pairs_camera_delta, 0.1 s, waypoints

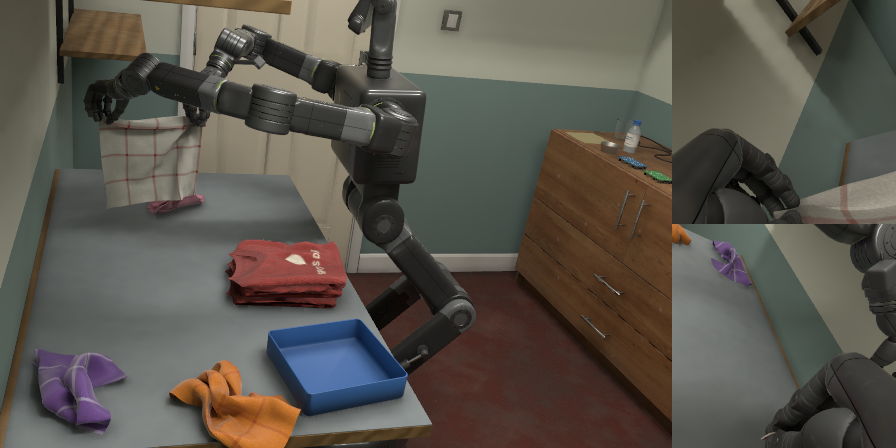R -339 -261 1792, -20 95 24, -39 15 -91, 0, tips 15 42 126, 20 52 126, 4 51 126, -13 48 122, -28 49 109. L -548 -254 1706, -37 73 57, 64 65 -41, 0, tips 16 -42 122, 21 -57 124, 4 -57 124, -12 -54 121, -28 -56 109. Base. Camera 784, 13 -91 -40

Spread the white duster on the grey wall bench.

R: position x=+0 y=+0 z=+0 rotation rx=-0.1 ry=-0.1 rz=+0.0 grip=+1 thumb thumb_x=+2 thumb_y=+24 thumb_z=-9 index index_x=+0 index_y=-15 index_z=-6 middle middle_x=+0 middle_y=-7 middle_z=-3 ring ring_x=+0 ring_y=-1 ring_z=+0 little little_x=+0 little_y=+0 little_z=+0 | L: position x=+0 y=+0 z=+0 rotation rx=-0.2 ry=+0.1 rz=-0.5 grip=-1 thumb thumb_x=+1 thumb_y=-10 thumb_z=-4 index index_x=+0 index_y=+7 index_z=-2 middle middle_x=+0 middle_y=+2 middle_z=-1 ring ring_x=+0 ring_y=+0 ring_z=+0 little little_x=+0 little_y=+0 little_z=+0 | base forward=+0 left=+0 turn_left=+0.0
